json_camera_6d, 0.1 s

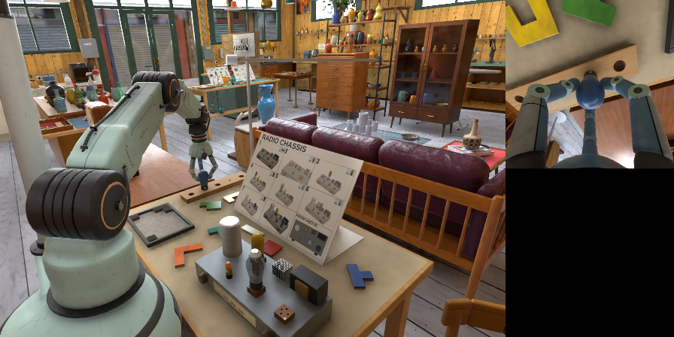R -199 30 1228, 5 93 37, -98 -3 21, 35, tips 0 -25 146, 23 13 146, -22 13 146. Base. Camera 565, -5 -92 -38
{"arm": {"position": [-0.199, 0.030, 1.228], "rotation": [-0.202, 0.374, -0.905, -0.978, -0.033, 0.205], "gripper": 0.035, "thumb": [0.000, -0.025, 0.146], "index": [0.023, 0.013, 0.146], "middle": [-0.022, 0.013, 0.146]}, "base": [0.000, 0.000, 0.000]}

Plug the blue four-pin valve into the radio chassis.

{"arm": {"position": [-0.200, 0.022, 1.225], "rotation": [-0.202, 0.374, -0.905, -0.978, -0.033, 0.205], "gripper": 0.020, "thumb": [0.000, -0.001, 0.135], "index": [-0.007, -0.004, 0.128], "middle": [0.008, -0.004, 0.127]}, "base": [0.000, 0.000, 0.000]}
